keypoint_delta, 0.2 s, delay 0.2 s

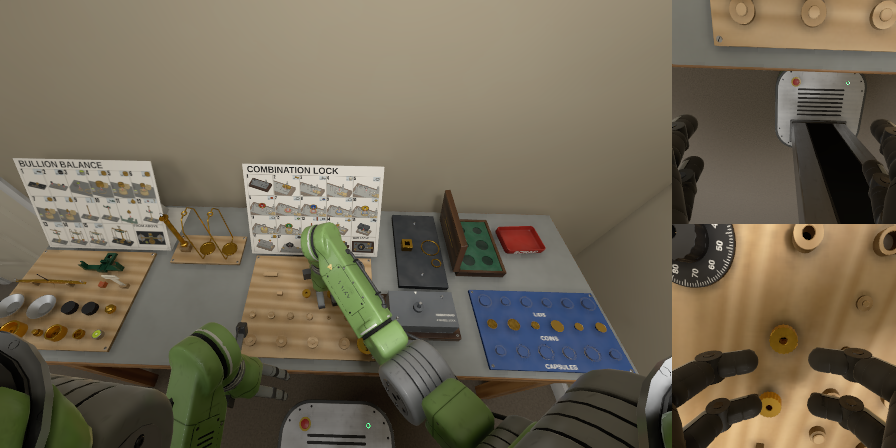R -31 751 334, 0 100 0, 20 0 -98, 33, tips 18 -25 131, 18 24 131, -18 24 131, -18 -24 131. L -183 676 87, 0 100 0, 100 0 -2, 126, tips 18 74 147, 18 -74 147, -18 -74 147, -18 74 147. Base. Camera 796, 0 79 61, 100 0 0

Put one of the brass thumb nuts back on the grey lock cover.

R500532500502501496500501505t500500500i500500500m500500500r500500500 L500500500 B500500500
